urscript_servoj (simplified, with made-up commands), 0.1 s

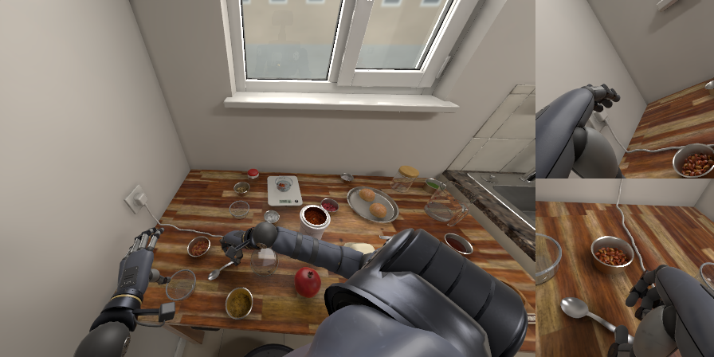R joints 3 33 -29 117 26 -59 39, 442 -118 44, -4 34 -94, 99 13 0, 14, tips 17 26 106, 17 68 107, 6 43 74, -10 40 66, -22 39 60. L joints 0 20 -28 124 2 -37 24, 497 44 173, 54 -37 -76, -73 24 -64, 96, tips 15 23 117, 21 -117 117, 4 -117 118, -13 -118 115, -27 -112 97. Torso joints 823. Base. Head -37 41. Camera 118 -51 682, 60 -45 -66, -60 -80 0
right: servoj([0.0517, 0.5799, -0.5144, 2.0444, 0.4451, -1.0331, 0.6832])
right: rq_move(217)
right: set_thumb([0.017, 0.026, 0.106])
right: set_index([0.017, 0.068, 0.107])
right: set_middle([0.006, 0.043, 0.074])
right: set_ring([-0.010, 0.040, 0.066])
right: set_little([-0.022, 0.039, 0.060])
left: servoj([-0.0061, 0.3458, -0.4932, 2.1673, 0.0318, -0.6521, 0.4221])
left: rq_move(0)
left: set_thumb([0.015, 0.023, 0.117])
left: set_index([0.021, -0.117, 0.117])
left: set_middle([0.004, -0.117, 0.118])
left: set_ring([-0.013, -0.118, 0.115])
left: set_little([-0.027, -0.112, 0.097])
set_torso([0.823])
set_base([0.000, 0.000, 0.0000])
set_head([-0.6403, 0.7171])

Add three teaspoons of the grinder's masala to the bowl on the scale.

right: servoj([-0.0005, 0.5387, -0.5013, 2.0314, 0.3420, -1.0176, 0.7452])
right: rq_move(215)
right: set_index([0.017, 0.067, 0.107])
left: servoj([-0.0054, 0.3455, -0.4933, 2.1665, 0.0318, -0.6521, 0.4221])
left: set_little([-0.028, -0.114, 0.095])
set_base([0.000, 0.000, -0.0001])
